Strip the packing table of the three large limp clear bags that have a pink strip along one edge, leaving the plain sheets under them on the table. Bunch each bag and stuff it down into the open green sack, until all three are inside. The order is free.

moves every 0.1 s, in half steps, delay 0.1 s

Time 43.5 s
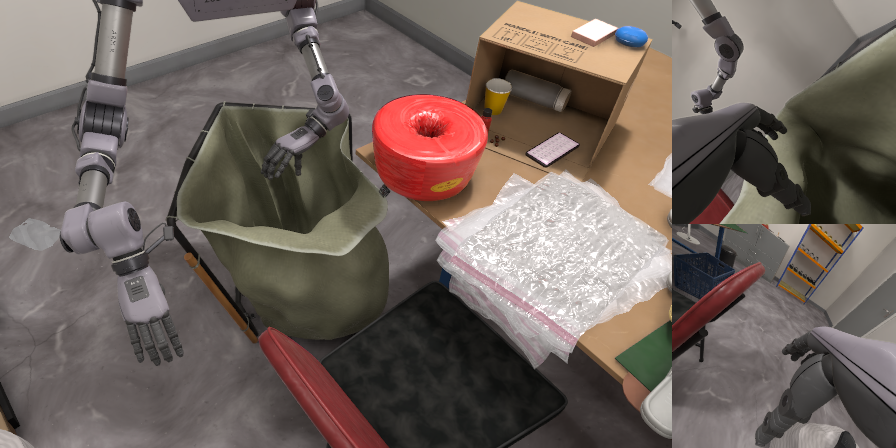C546 R426735407508600495542492409096t515488623i526605624m505606625r484606622l460602603e381689505 L471758555475591466580539546093t515507625i525400625m505399625r484399622l461403606e477677640

L526406451
L534414441497500505500
L541426434
L545434427
L550442420
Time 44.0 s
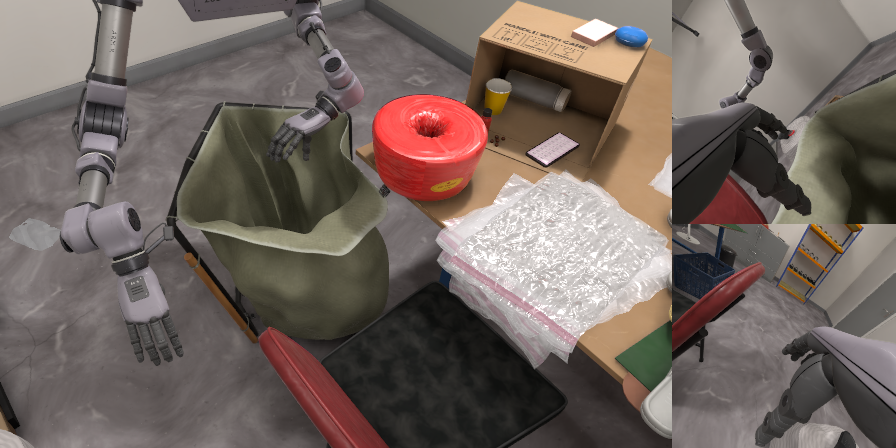C546 R426735407508600495542492409096t515488623i526605624m505606625r484606622l460602603e381689505 L479736541472589464578543546093t515507625i525399625m505399625r484399622l461403606e484682636

L553448415
L557454414
L559454415
L564456418497500497500
L567458424497498495500
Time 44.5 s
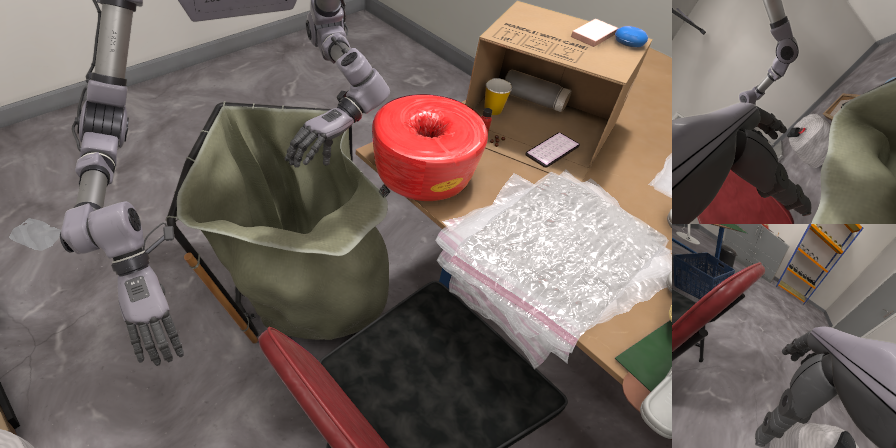C546 R426735407508600495541492409096t515488623i526605624m505606625r484606622l460602603e381689505 L493723519472589464578543545093t515507625i525399625m505399625r484399622l461403606e506696620

L573460429496494493500
L580462434494492493500
L583464441494490491500
L589466446494488489500
L591466449493488487500
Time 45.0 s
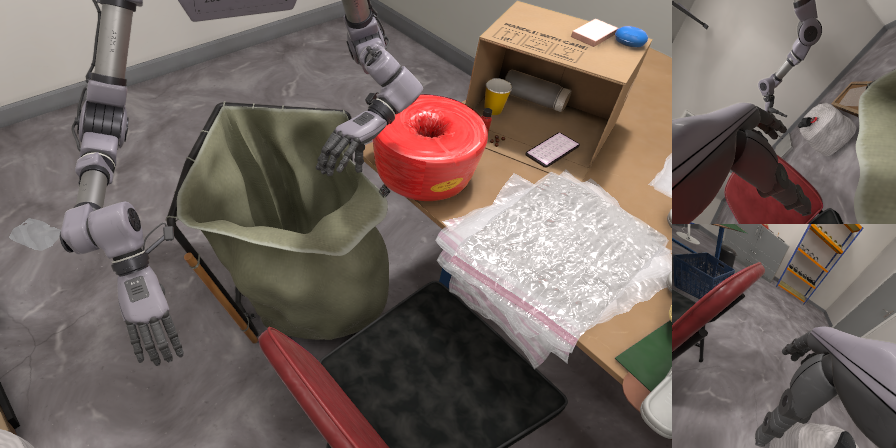C546 R426735407508600495542492409096t515488623i526605624m505606625r484606622l460602603e381689505 L514713502480589460578540548093t515507625i525399625m505399625r484399622l461403606e534695608

L595470455493488487500
L597474458494486489500
L600480460495486489500
L601484464497486488500
L603486467499486488500
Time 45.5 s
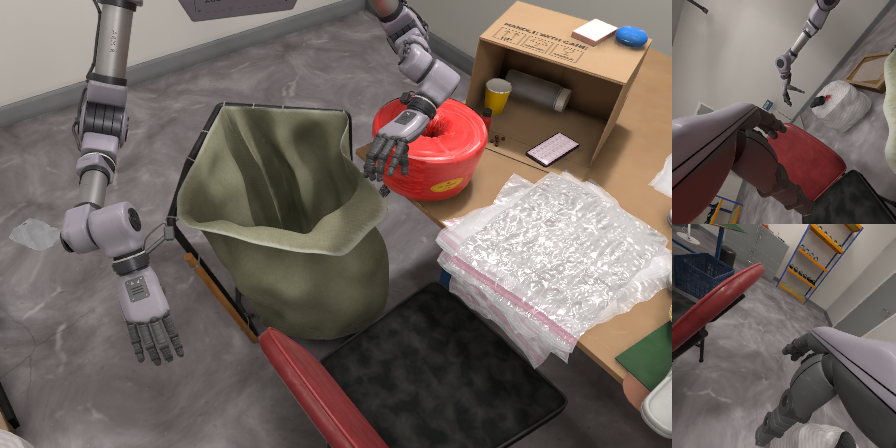C546 R426735407508600495542492409096t515488623i526605624m505606625r484606622l460602603e381689505 L540706490494589454576534556093t515507625i525399625m505399625r484399622l461403606e557683602

L604488471499488488500
L605490473499488488500
L609492474499486488500
L610494478500486490500
L609496482500486490500
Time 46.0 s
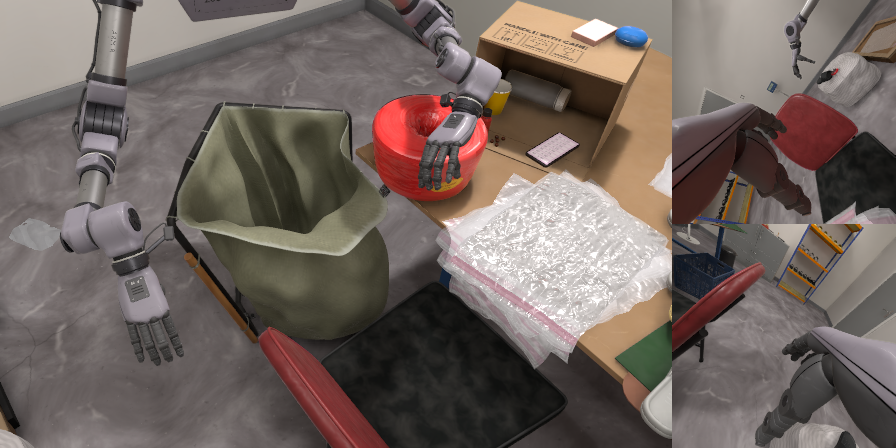C546 R426735407508600495542492409096t515488623i526605624m505606625r484606622l460602603e381689505 L568703482508588454572527564093t515507625i525399625m505399625r484399622l461403606e569673597

L610498486502486489500
L610500490502486491500
L609502493502486491500
L609504495502486491500
L605508495502486491500
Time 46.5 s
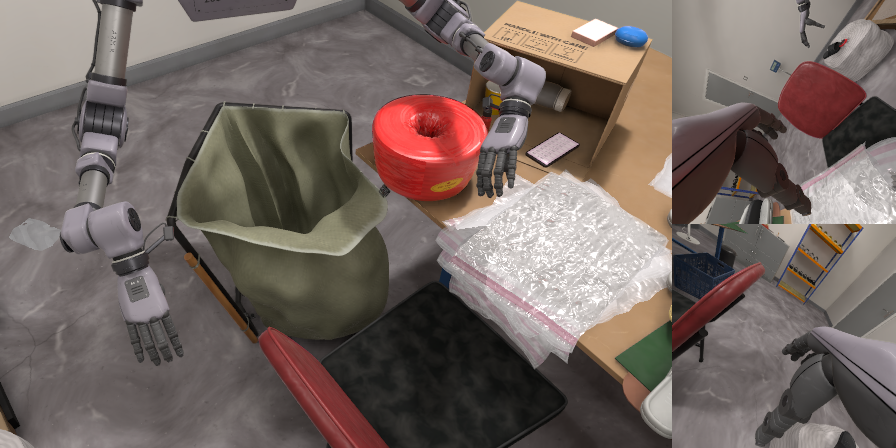C546 R426735407508600495541492409096t515488623i526605624m505606625r484606622l460602603e381689505 L597703479520588457565521573093t515507625i525399625m505399625r484399622l461403606e573669589

L597520495502486491500
L585532496502486491500
L573552496504484491500
L559568497504484491500
L540584497505484493500
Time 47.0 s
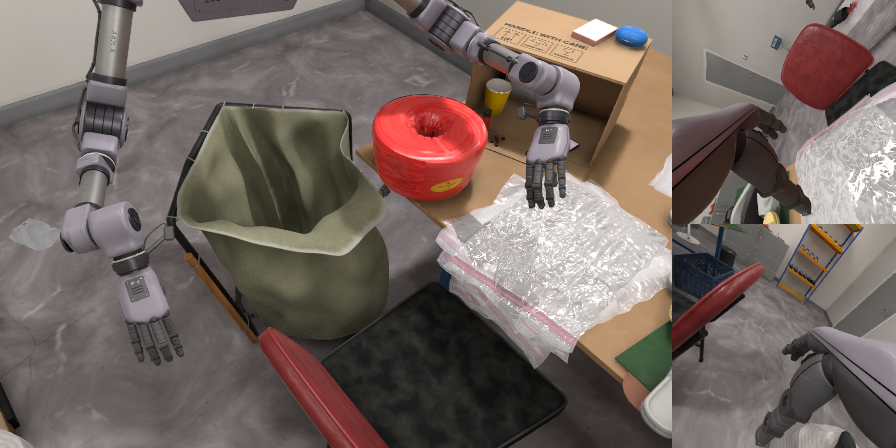C546 R426735407508600495541492409096t515488623i526605624m505606625r484606622l460602603e381689505 L620711479531587462557515581093t515507625i525399625m505399625r484399622l461403606e571671578

L526596498505486493500
L514600499505488493500
L508594500503490493500
L504582501503492495500
L502570502503494497500
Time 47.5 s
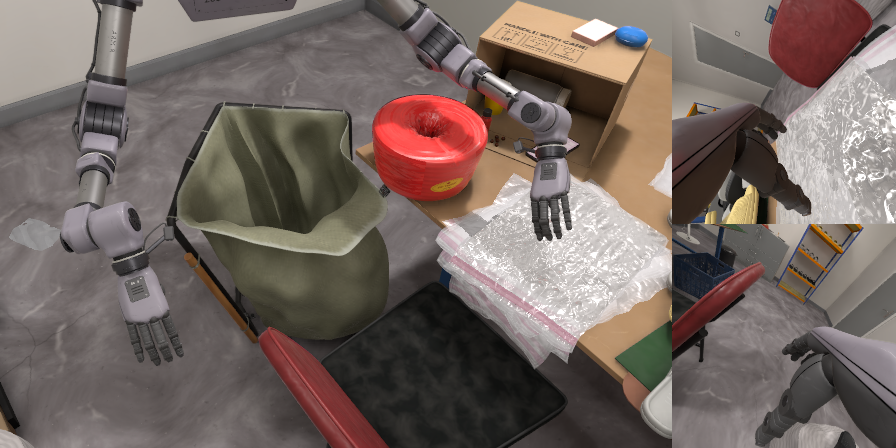C546 R426735407508600495541492409096t515488623i526605624m505606625r484606622l460602603e381689505 L627735479539587469548510587093t515507625i525399625m505399625r484399622l461403606e565677567

L500552500502496498500
L498540500
L498528500
L500518500
L500510500
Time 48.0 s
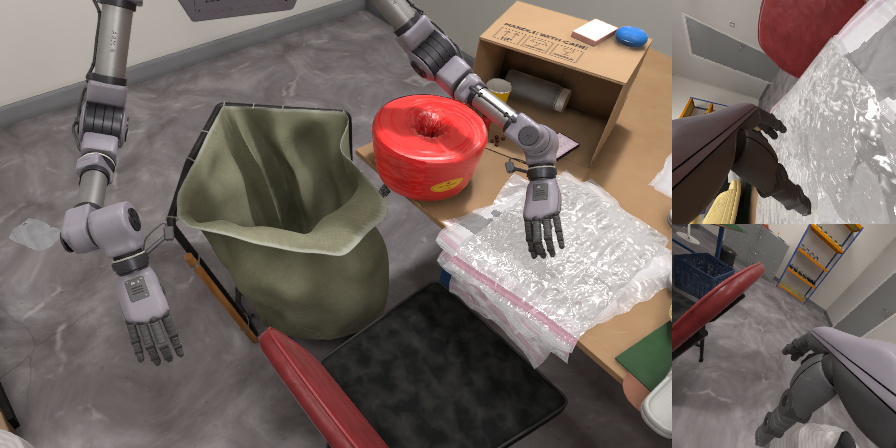C546 R426735407508600495542492409096t515488623i526605624m505606625r484606622l460602603e381689505 L627746479541586471546508588093t515507625i525399625m505399625r484399622l461403606e563677562

L500506500
hold
L498504500
hold
hold
Lt501499500i500502500m500502500l500501500
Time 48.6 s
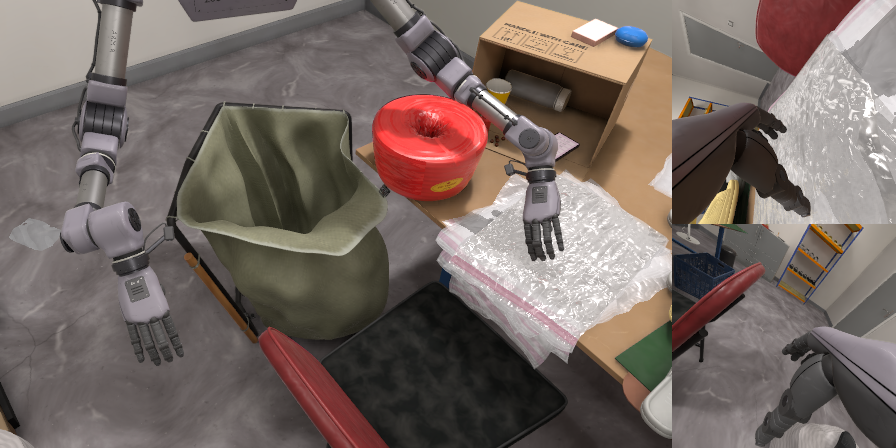C546 R426735407508600495542492409096t515488623i526605624m505606625r484606622l460602603e381689505 L627747479541586471546507588094t514508624i525399625m505399625r484399622l461403606e562677562

Lt501495500i500505500m500505500r500504500l501502501
Ll501503501
Lt501494500i500505500m500505500l500502501
L498502500497500503500t501493501i500505500m500505500r500504500l501503501
Lt501493501i499505500m500505500r500505500l500502501
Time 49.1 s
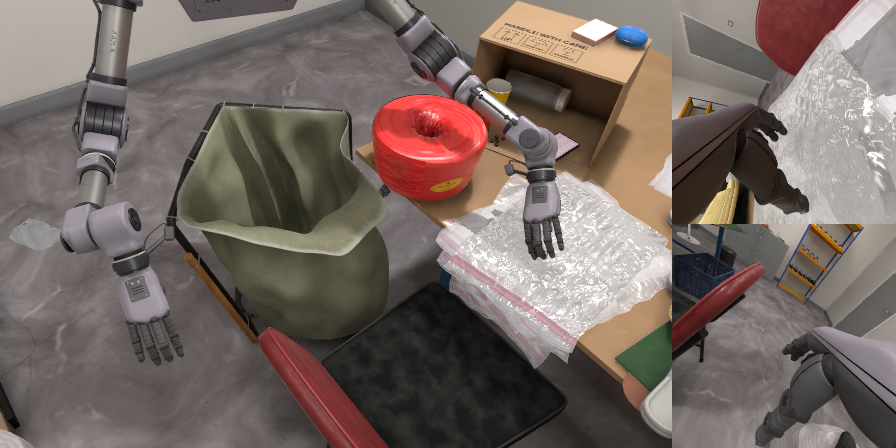C546 R426735407508600495542492409096t515488623i526605624m505606625r484606622l460602603e381689505 L627747479541586471546508588083t514504624i525406625m505406625r485403622l463408608e562677562

Lt501493501i500505500m500505500l501503501
L498502500498502500500t502492500i500505500m500505500r500504500l501504501
Lt502495500i499505500m500505500r500504500l501505501
Lt502494500i499505500m500505500r500505500l501505500
L498502500498500502500t502494500i500505500m500505500l501504500
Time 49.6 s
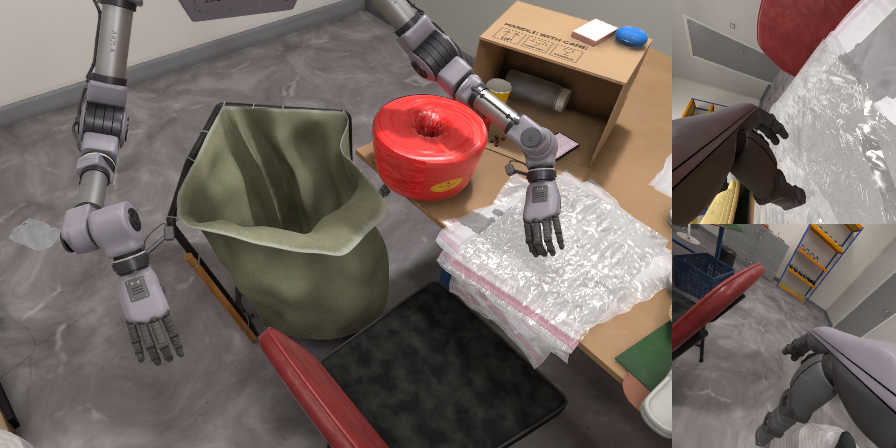C546 R426735407508600495542492409096t515488623i526605624m505606625r484606622l460602603e381689505 L627747479541586470547509588069t513498624i524414625m505413625r485411622l464415610e563677562

Lt502492500i500505500m500505500r500505500l501504500
L498502500498502502500t502490500i500505500m500505500r500504500l501504500
Lt501493501i500505500m500505500r500506500l501504500
Lt502494501i500505500m500505500l501504500
L498504498496500501500t501493500i500505500m500505500r501506500l501504500
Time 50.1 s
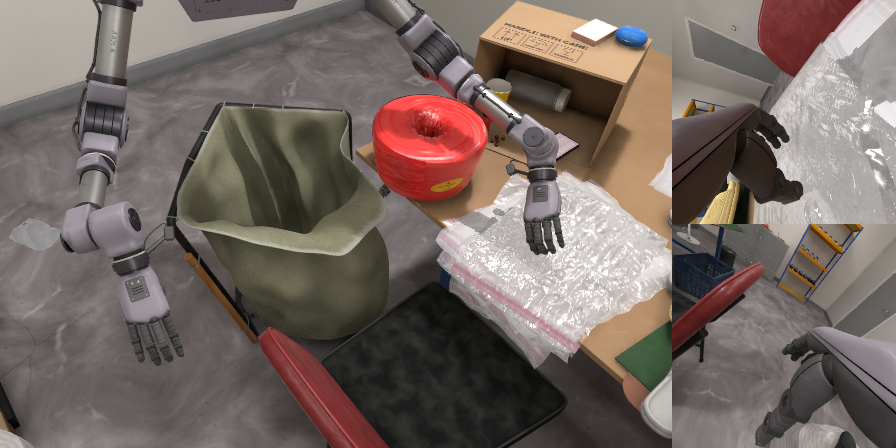C546 R426735407508600495542492409096t515488623i526605624m505606625r484606622l460602603e381689505 L627747479540586469548510587054t513490624i523421625m505421625r486418622l465421609e563676561

Lt502490500i500505500m500505500r500505500l501504500
Lt502488500i500505500m500505500r501506500l501504500
L496502501498502502500t502489500i500505500m500505500r500506500l501504500
Lt502490500i500505500m500505500r501506500l501504500
Lt502495500i500505500m500505500r501506500l501504500
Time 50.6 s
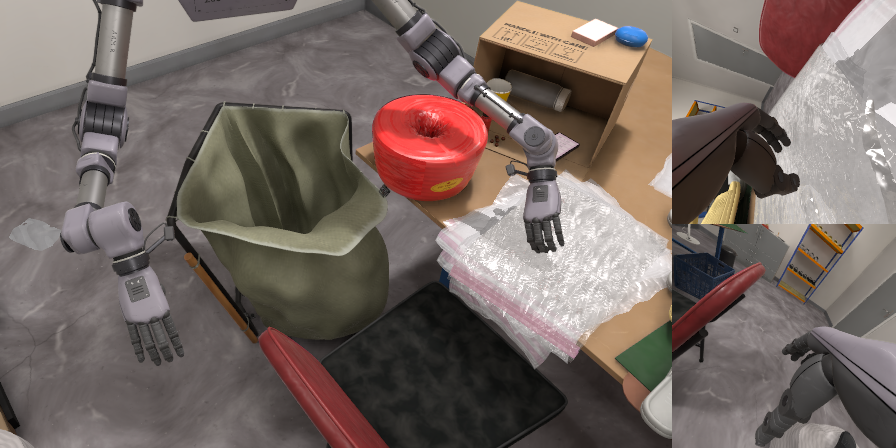C546 R426735407508600495542492409096t515488623i526605624m505606625r484606622l460602603e381689505 L627747479539586467548511587035t513478624i523428625m505429625r487427622l467428609e564676561

Lt502496500i500505500m500505500r501506500l501505500
L498504502498500502500t501495500i500505500m500505500r501506500l501505500
Lt501493500i500505500m500505500r501506500l501505500
Li500505500m500505500r501506500l501505500
L498504500498502500500t502493500i499506500m500505500r501506499l501505500
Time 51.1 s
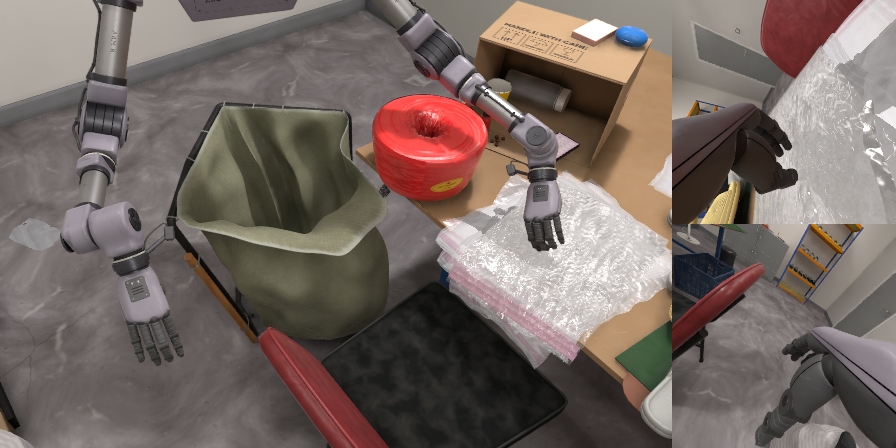C546 R426735407508600495542492409096t515488623i526605624m505606625r484606622l460602603e381689505 L627747479539586467548512587023t513473625i522435626m505436625r488436622l468435610e564676561

Lt502493500i499506500m500505500r501506499l501506500
Lt502493500i499507500m500505500r500505500l501506500
Lt501493500m500504500
Lt502491497i499506498m500502499r500504500l501504500
Lt503479492i499513495m500506497r501507500l501506500
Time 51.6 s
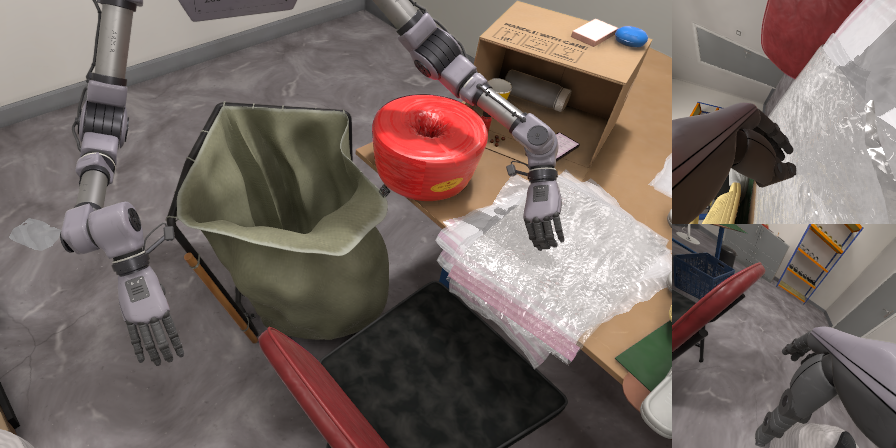C546 R426735406508600495541492409096t515488623i526605624m505606625r484606622l460602603e381689505 L627747479539585465549513586008t514465625i521441626m505443625r488443622l470443610e564675561

Lt504470486i498519492m500509496
L498502502t503474487i499516493
Lt503479490
Lt500511504i500498501m500498502r500502500l500502500
Lt501508504i500502501m500501502r500504500l501504500
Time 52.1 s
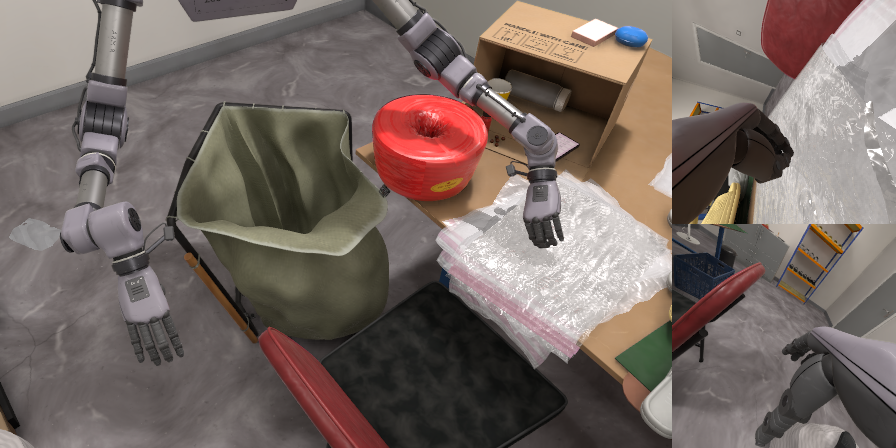C546 R426735407508600495542492409096t515488623i526605624m505606625r484606622l460602603e381689505 L627747479538586465549513586000t515453621i521446624m505447624r489449622l471448610e564675561

Lt500504504m500502502
Li500503501m500504501
L498498502t500496501i500505500m500506500
L498494502t500494500i500505499
Lt502488496i499507498m500505498
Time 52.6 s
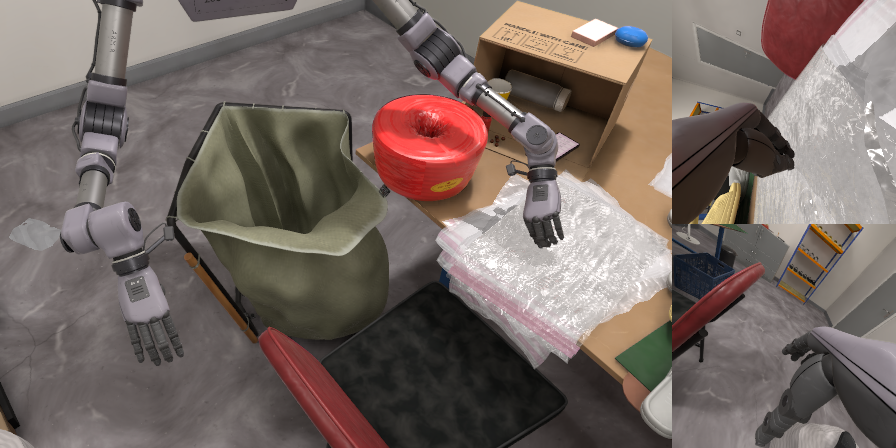C546 R426735407508600495542492409096t515488623i526605624m505606625r484606622l460602603e381689505 L627747479538586466549513586000t514459626i521449626m505451627r489453622l472452610e564676562

Lt503475490i499514495m500508496
L502498498t505464482i498520491m500512494
Lt505465482i498521490m500512493
hold
Lm500512493
L500500500t502501500i500502499m500501498r500498500l500499500
Lt501503500i500499500m500498499r500496500l499496500
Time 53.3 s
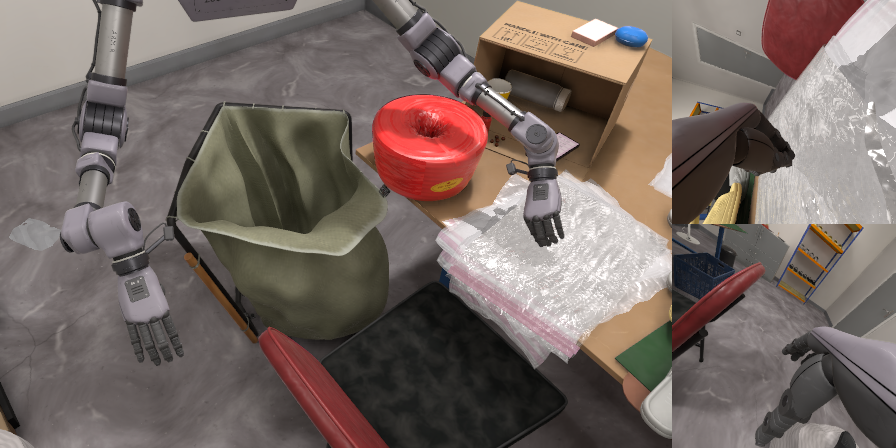C546 R426735407508600495542492409096t515488623i526605624m505606625r484606622l460602603e381689505 L627746479538586466549513586000t513454624i521449626m505451627r489453622l472452610e564676562

Lt501503499
Lt500501499r500498500
Lt500497498i500502499m500500499
Lt501495498i500503499m500501499
Lm500501500
L500498500t500504501i500495501m500494502r499493501l499493501
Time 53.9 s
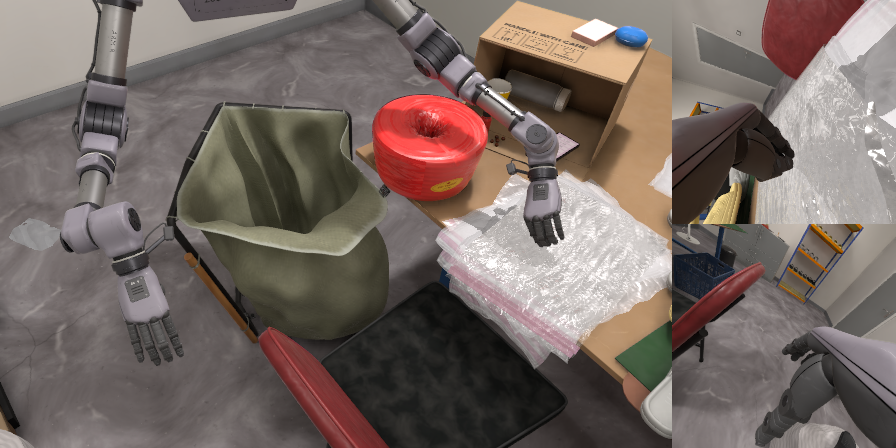C546 R426735407508600495542492409096t515488623i526605624m505606625r484606622l460602603e381689505 L627746479538586465549513586000t514457624i521448626m505449625r489449622l471448610e564676562

L500496500502498500500t500521502i502480502m500482502r498483501l496480502
L500492500504498499500t500529502i503471501m500472501r497471501l495475501
L498488498503498497500t500530500i503471500m500472499r497472499l495475499
L498486500503498497500i502483498m500483498
L500488500503496497500t501509499m500491498l498491498
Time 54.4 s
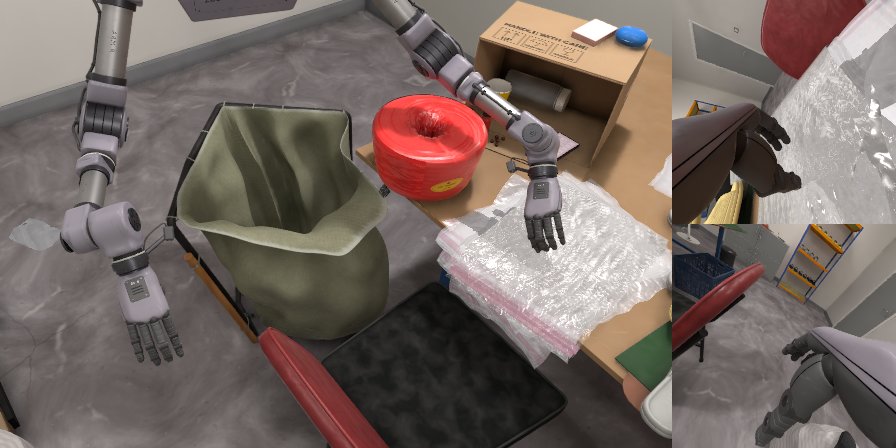C546 R426735407508600495542492409096t515488623i526605624m505606625r484606622l460602603e381689505 L627744479540586468548510587057t514489625i524416627m505417626r486417622l465417610e563677564

L500490500504498499500m500497499
L500494500504498499500t501497500i500503500m500502500r500502500l500501499
L500496500t500500499i500500499m500499500r500499500l500499500
Lt500504500i500496500m500496500r500496500
Lt500509500i501491500m500491500r499491500l499496500
